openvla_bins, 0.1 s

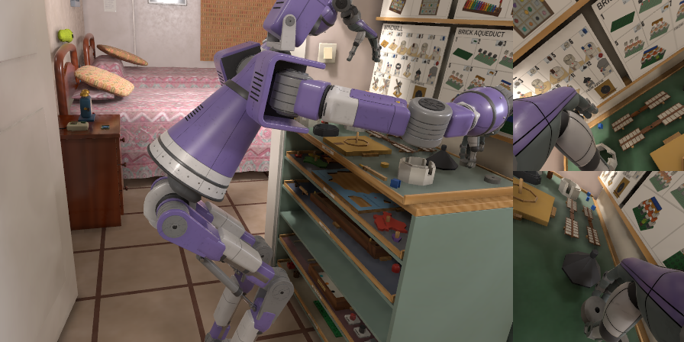R 631 -31 1241, -5 94 35, 23 -33 92, 35, tips 15 21 124, 24 71 125, 6 71 125, -10 40 60. L 393 -412 1523, -5 94 35, -95 6 -30, 96, tips 15 12 123, 21 -106 124, 4 -106 125, -13 -107 122. Base. Camera 1235, 5 -94 -35

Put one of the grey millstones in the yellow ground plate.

116 117 137 128 128 128 54 128 128 128 128 128 128 128 128 128 128 129 127 128 128 128 128 128 128 255 128 128 128 128 128 128 128 128 128 128 128 128 128 128 128
